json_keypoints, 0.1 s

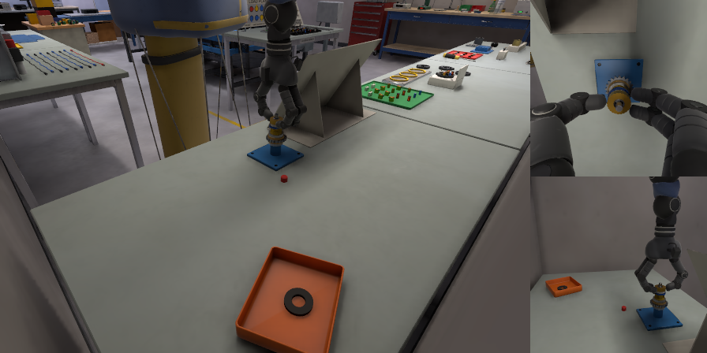R 519 -435 107, -1 0 -100, 89 -46 -1, 35, tips 0 -30 158, 15 28 160, -15 28 160. Base. Camera 772 -1141 425, -31 77 -55, 93 38 0
{"arm": {"points": [519.7, -435.8, 226.9, 494.3, -422.7, 107.0, 543.6, -448.2, 106.7], "thumb": [0.0, -30.0, 158.3], "index": [15.2, 27.8, 159.9], "middle": [-15.2, 28.2, 160.3]}, "base": [0.0, 0.0, 0.000]}

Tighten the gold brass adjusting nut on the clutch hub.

{"arm": {"points": [519.9, -435.2, 227.3, 498.0, -423.6, 107.5, 540.1, -445.8, 107.2], "thumb": [0.0, -24.0, 158.3], "index": [15.2, 22.8, 159.9], "middle": [-15.2, 23.2, 160.3]}}
